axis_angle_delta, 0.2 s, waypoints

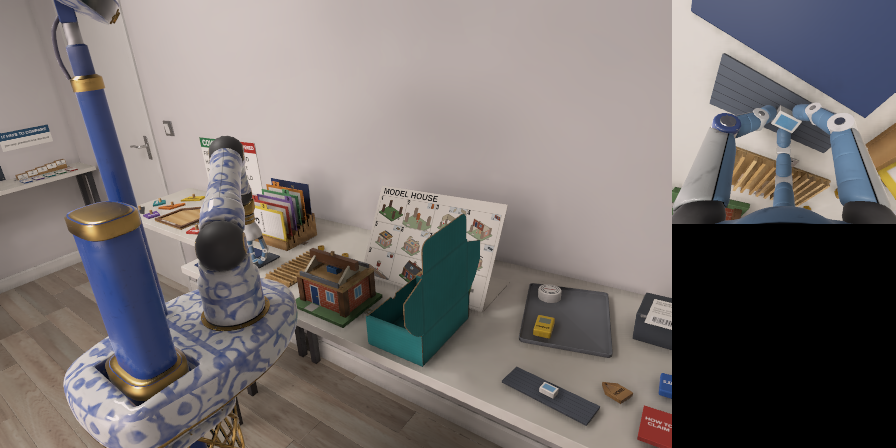R 434 426 826, 0 -1 -100, 100 0 0, 24, tips 0 -18 147, 18 10 147, -18 10 147. Base. Camera -441 -834 1548, 67 64 -38, 66 -75 -10

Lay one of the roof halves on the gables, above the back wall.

position: 0.0 0.0 0.0; gripper: 0.5; thumb: 0.0 1.1 -0.6; index: -1.4 -0.8 -0.8; middle: 1.5 -0.8 -0.8
base: 0.0 0.0 0.0
